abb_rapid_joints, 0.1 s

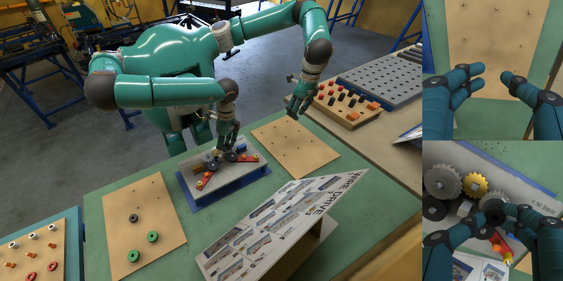R joints 110 31 -90 94 104 -75 -37, 405 35 108, 1 -1 -100, -50 86 -1, 17, tips 0 -16 145, 12 19 146, -12 16 146. L joints 97 84 -85 105 -76 83 134, 435 332 151, 0 1 -100, -5 100 1, 19, tips 0 19 145, 12 -18 147, -12 -18 147. Torso joints 485. Base. Camera 809 -193 650, -62 26 -74, 46 89 -7
T_ROB_R: MoveAbsJ [109.5,30.7,-90.0,94.4,104.1,-75.3,-37.1], vmax, fine, tool0;
T_ROB_R: g_MoveTo 16.7;
T_ROB_R: Set_thumb [0.0,-16.2,144.8];
T_ROB_R: Set_index [11.5,18.9,146.0];
T_ROB_R: Set_middle [-11.5,16.2,145.7];
T_ROB_L: MoveAbsJ [96.6,83.9,-85.2,105.5,-76.4,83.3,133.8], vmax, fine, tool0;
T_ROB_L: g_MoveTo 19.3;
T_ROB_L: Set_thumb [0.0,18.7,145.3];
T_ROB_L: Set_index [11.5,-17.7,146.8];
T_ROB_L: Set_middle [-11.5,-17.8,147.1];
Set_torso [485.4];
Set_base [0.0,0.0,0.0];

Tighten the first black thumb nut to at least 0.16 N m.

T_ROB_R: MoveAbsJ [112.0,30.7,-92.6,94.6,106.6,-73.5,-8.3], vmax, fine, tool0;
T_ROB_R: g_MoveTo 2.1;
T_ROB_R: Set_thumb [0.0,10.6,131.0];
T_ROB_R: Set_index [11.5,-1.8,137.2];
T_ROB_R: Set_middle [-11.5,-3.3,137.0];
T_ROB_L: MoveAbsJ [96.8,84.1,-85.1,105.7,-76.3,83.4,133.9], vmax, fine, tool0;
T_ROB_L: g_MoveTo 19.2;
T_ROB_L: Set_thumb [0.0,18.0,145.3];
T_ROB_L: Set_index [11.5,-17.0,146.8];
T_ROB_L: Set_middle [-11.5,-17.9,147.0];
